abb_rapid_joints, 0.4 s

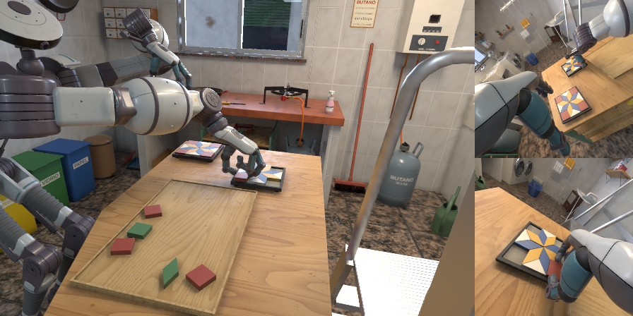R joints 137 25 -103 90 62 -69 77, 895 3 26, 3 0 -100, 100 -8 3, 20, tips 24 30 134, 25 85 136, 9 55 79. L joints 142 66 -68 136 86 -98 68, 550 220 244, 0 0 -100, -100 0 0, 119, tips 22 14 152, 30 -130 154, 6 -130 154. Torso joints 282. Camera 1055 -839 445, -19 90 -38, 97 22 4
T_ROB_R: MoveAbsJ [136.6,25.1,-102.9,89.7,61.9,-69.4,77.5], vmax, fine, tool0;
T_ROB_R: g_MoveTo 20.0;
T_ROB_R: Set_thumb [24.0,29.6,134.1];
T_ROB_R: Set_index [25.3,84.8,135.6];
T_ROB_R: Set_middle [8.7,55.2,79.2];
T_ROB_L: MoveAbsJ [142.1,65.9,-68.4,136.0,85.8,-97.7,68.2], vmax, fine, tool0;
T_ROB_L: g_MoveTo 119.0;
T_ROB_L: Set_thumb [21.5,13.6,151.9];
T_ROB_L: Set_index [29.9,-129.6,153.6];
T_ROB_L: Set_middle [5.8,-130.1,154.5];
Set_torso [281.8];

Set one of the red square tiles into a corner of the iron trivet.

T_ROB_R: MoveAbsJ [136.4,25.1,-102.9,89.7,61.7,-69.4,77.5], vmax, fine, tool0;
T_ROB_R: g_MoveTo 18.6;
T_ROB_R: Set_index [25.3,84.8,135.5];
T_ROB_R: Set_middle [8.7,55.2,79.1];
